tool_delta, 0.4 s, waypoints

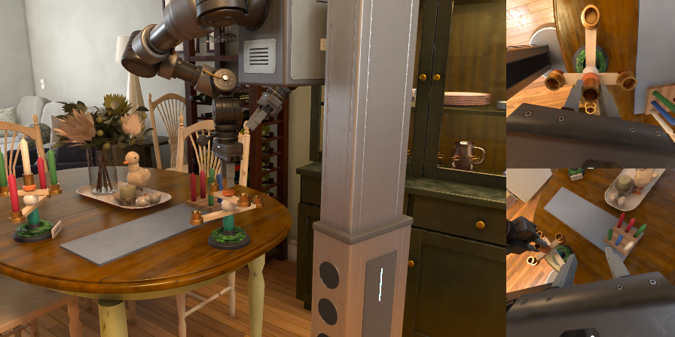R -8 198 1443, -63 77 -11, -18 0 98, 53. L -76 336 1229, 1 100 0, -45 0 89, 30. Base. Camera 525, 0 23 97, 100 0 0

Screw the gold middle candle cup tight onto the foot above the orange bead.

R500500499 L499499500500501609489
